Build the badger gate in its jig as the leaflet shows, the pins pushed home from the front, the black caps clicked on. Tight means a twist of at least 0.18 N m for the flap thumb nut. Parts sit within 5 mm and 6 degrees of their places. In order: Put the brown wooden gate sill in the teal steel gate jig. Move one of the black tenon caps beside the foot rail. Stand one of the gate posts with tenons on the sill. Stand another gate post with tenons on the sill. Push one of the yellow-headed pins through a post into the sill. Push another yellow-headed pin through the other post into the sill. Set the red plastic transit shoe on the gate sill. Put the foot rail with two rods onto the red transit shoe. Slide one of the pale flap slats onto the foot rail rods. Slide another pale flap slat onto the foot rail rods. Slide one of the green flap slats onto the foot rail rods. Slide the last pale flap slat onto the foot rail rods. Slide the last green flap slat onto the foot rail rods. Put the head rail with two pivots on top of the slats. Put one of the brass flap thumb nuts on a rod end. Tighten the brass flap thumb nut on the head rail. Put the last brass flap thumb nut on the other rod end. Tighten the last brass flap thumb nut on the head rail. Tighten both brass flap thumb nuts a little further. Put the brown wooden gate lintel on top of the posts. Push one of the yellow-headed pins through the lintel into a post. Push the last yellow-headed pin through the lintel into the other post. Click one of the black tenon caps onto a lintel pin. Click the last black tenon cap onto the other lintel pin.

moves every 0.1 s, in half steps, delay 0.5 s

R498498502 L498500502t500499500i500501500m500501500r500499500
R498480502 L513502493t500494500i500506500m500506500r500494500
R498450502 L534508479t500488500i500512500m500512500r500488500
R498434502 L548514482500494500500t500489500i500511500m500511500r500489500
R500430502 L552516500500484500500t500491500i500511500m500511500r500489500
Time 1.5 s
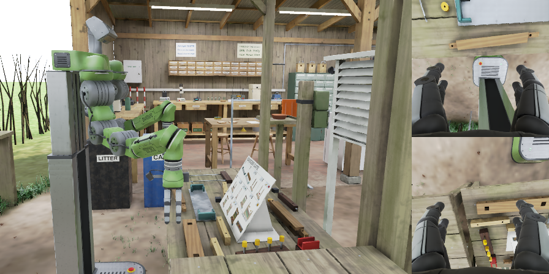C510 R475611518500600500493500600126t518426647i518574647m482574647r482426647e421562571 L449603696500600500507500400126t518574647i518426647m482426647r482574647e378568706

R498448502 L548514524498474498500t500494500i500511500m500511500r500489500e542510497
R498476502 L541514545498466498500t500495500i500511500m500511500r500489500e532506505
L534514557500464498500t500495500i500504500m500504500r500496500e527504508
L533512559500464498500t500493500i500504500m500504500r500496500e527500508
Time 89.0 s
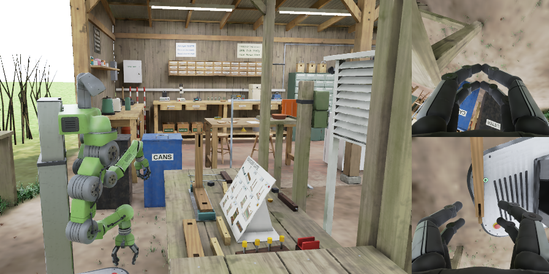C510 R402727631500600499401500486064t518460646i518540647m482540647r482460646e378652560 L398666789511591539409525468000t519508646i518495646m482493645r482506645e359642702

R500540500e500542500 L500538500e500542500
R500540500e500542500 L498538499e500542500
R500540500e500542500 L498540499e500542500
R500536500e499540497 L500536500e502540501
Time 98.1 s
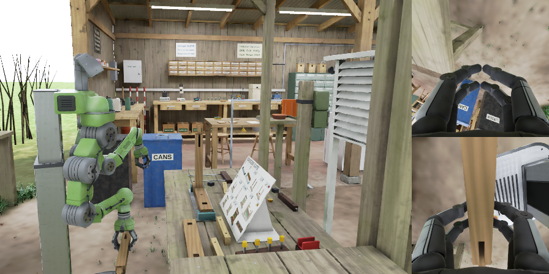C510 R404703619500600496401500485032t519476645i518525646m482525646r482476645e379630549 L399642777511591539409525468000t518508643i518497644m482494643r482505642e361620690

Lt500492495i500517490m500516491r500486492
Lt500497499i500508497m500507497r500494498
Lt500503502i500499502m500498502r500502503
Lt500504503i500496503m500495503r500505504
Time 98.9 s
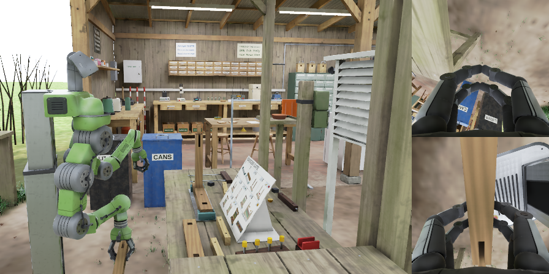C510 R406703600501600496401500485032t519476645i518525646m482525646r482476645e381630530 L401643757512591539409525468000t519508641i518497643m482494642r482505641e363620671

Lt500471477i500540461m500539464r500461464
Lt500477483i500534470m500533473r500467473
Lt500484489i500528479m500526481r500474481
Lt500490493i500520486m500519488r500482488
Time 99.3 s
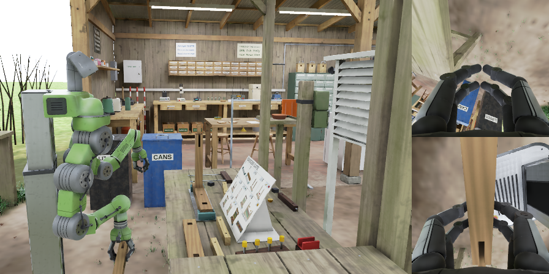C510 R406703599500600496401500485032t519476645i518525646m482525646r482476645e381630529 L401642756512591539409525468000t519509643i518497644m482493643r482506643e363620671

Lt500495497i500512493m500511494r500490494
Lt500500501i500503500m500502500r500498500
Lt500505502i500495503m500495503r500505503
Lt500504502i500496503
Lt500498500i500503499m500502499r500497499
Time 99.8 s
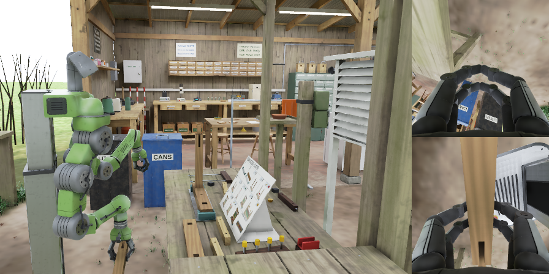C510 R406703599500600496401500485032t519476645i518525646m482525646r482476645e381630529 L401642756512591539409525468000t519506641i518497643m482495641r482504641e363620671

Lt500478488i500530478m500530480r500470480
Lt500464473i500546453m500546456r500454456
Lt500466472i500544452m500544455r500456455
Lt500472478i500539462m500538465r500462465
Lt500478484i500533471m500532474r500468474
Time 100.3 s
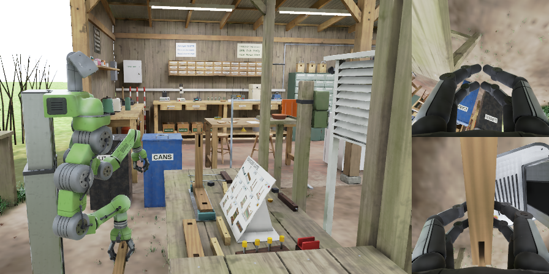C510 R406703599500600496401500485032t519476645i518525646m482525646r482476645e381630529 L401642756512591539409525468002t519512643i518494645m482491644r482509644e363620671

Lt500484489i500527480m500525482r500475482
Lt500490494i500519487m500518489r500483489
Lt500496498i500511494m500510495r500491495
Lt500501501i500502500m500501500r500499500
Lt500505503i500496503m500495503r500505503
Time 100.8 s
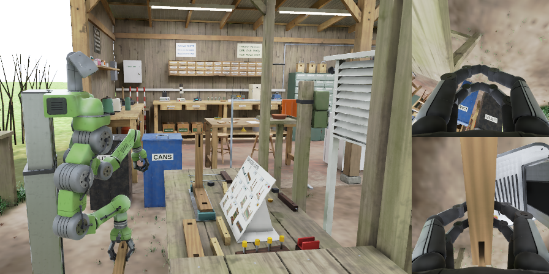C510 R406703599500600496401500485032t519476645i518525646m482525646r482476645e381630529 L401642756512591539409525468000t519506640i518497643m482495641r482504641e363620671

Li500496503
Lr500503502
Lt500481490i500526483m500526484r500474484
Lt500466477i500543460m500544463r500456463
L511496485500502500500t500476484i500533471m500533473r500467473
L528490464502504501500t499502498i500504494m500504495r500496495
L547482442504506502500t499531504i500467505m500469505r500531505
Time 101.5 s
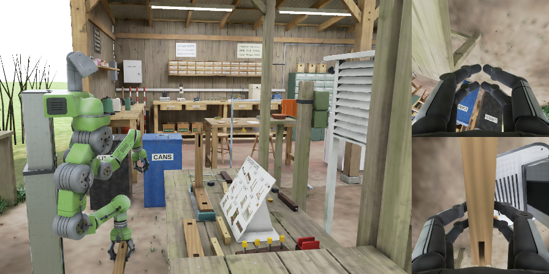C510 R406703599500600496401500485032t519476645i518525646m482525646r482476645e381630529 L401642756512591539409525468002t519512644i518494645m482491644r482509644e363620671

L562478425503508504500t500540505i500456506m500458506r500542506
L568478417501510503500t500531503i500461505m500464505r500537505
L568476417502510501500t500512500i500481500m500483500r500518500
L568478417502510501500t500501500i500496499r500504499
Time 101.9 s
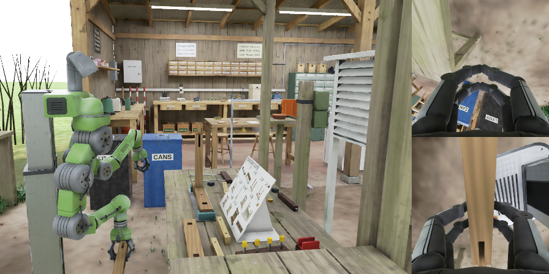C510 R406703599500600496401500485032t519476645i518525646m482525646r482476645e381630529 L403641754512591539408525469000t519507641i518497643m482495641r482505641e363620670

L568478417501510503500t500498500m500501500r500499500
Re502502501 L568478417501510503500i500502499e514480489
L570476418502510501500t500498500r500498500e519480491
Re502500501 L570476418502510501500t500498501m500501500e526480492
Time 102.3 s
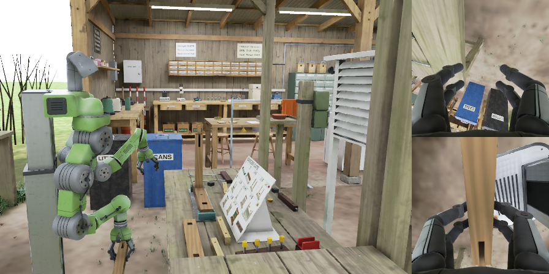C510 R406703599500600496401500485032t519476645i518525646m482525646r482476645e381630529 L416637738512590541406524476070t519544646i518458648m482458647r482542647e363619664

Re502502501 L569476420502510501500i500501500m500501500r500498500e530478492
L568478417501510503500
L568476417501512503500t500499500i500501500m500501500
L568476417502512501500i500501500m500501500
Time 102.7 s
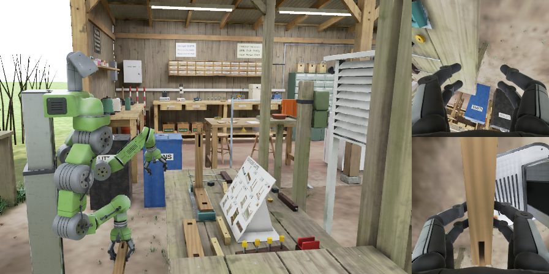C510 R406703599501600496401500485032t519476645i518525646m482525646r482476645e381630529 L431632719514590542404522483070t518543646i518457647m482457647r482543647e365616661

L567476419502510501500m500501500
R504490506501502494500 L567478419502510501500t500499500i500501500m500502500r500499500
R511478519502504486500 L567476419502510501500
R520466529504506478500 L567476419502510501500
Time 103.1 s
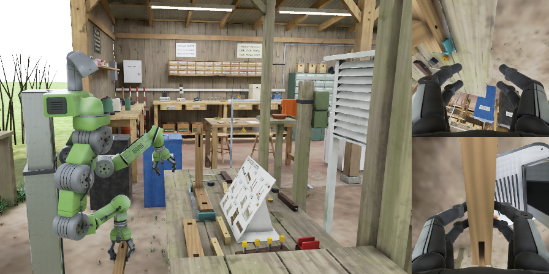C510 R406703599501600496401500485032t519476645i518525646m482525646r482476645e381631529 L446627701515589543403521491067t518541647i518459647m482458647r482541647e372612659

R525458536506508469500 L567476419502510501500
R529454538505508465500e523506507 L568476417502510501500e557462467
R529454538506508463500 L568476417502512501500
R529454538506510463500 L567476419502512501500
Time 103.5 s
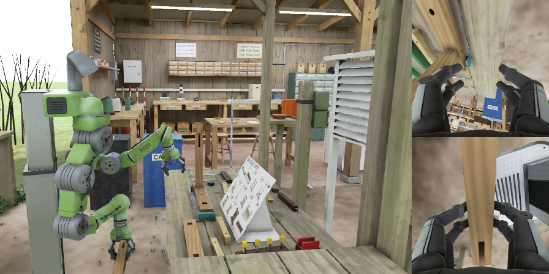C510 R407701600504600497401503486032t519476645i518525646m482525646r482476645e382631529 L461622683517588544402519498065t518540646i518459647m482459647r482541647e383606655

R530454539506510463500 L569476420502510501500
R530454539506510463500 L569476420502510501500
R530454539506510463500i500440448r500557456 L566476421502512501500
R531452537506510463500 L566476421502512501500
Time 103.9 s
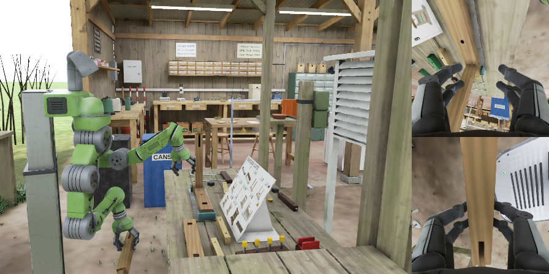C510 R414693608526596501404526493032t519476645i518525646m482525646r482476645e389631531 L476617664518588544402517506065t518540646i518459647m482460647r482540647e396598648

R533450538506510463500 L568476421502512501500
R536444537508510464500 L561478427501510498500
R540440537508510464500 L550482440501508498500
R546434539507512466500 L532486464
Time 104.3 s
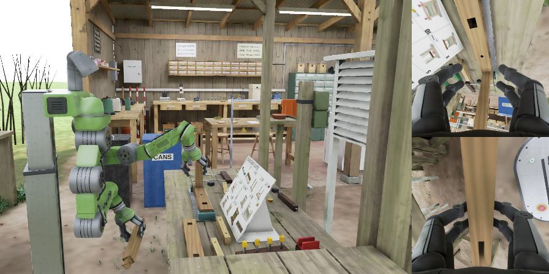C510 R422683616552585502415552502032t519477645i518525646m482525646r482476645e395633537 L492612646519587545402514513065t518540646i518459647m482460647r482540647e410589639

R550428539507512466500 L512494488498504499500
R558424541506512468500
R565426540506512469500
R572428536505512471500
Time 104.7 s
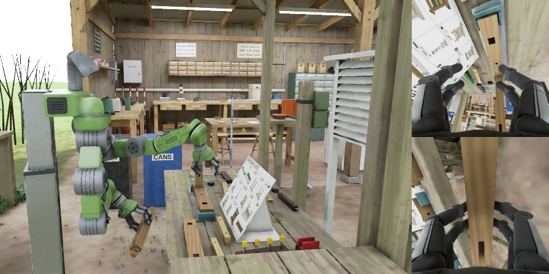C510 R431671624573568502432573512032t519477645i518525646m482525646r482476645e395635546 L505607629521586546403513520065t518540646i518459647m482460647r482540647e423578628

R577430534506512474500 L497498501
R580436531507510475500
R584438533507510475500
R584442533507510475500
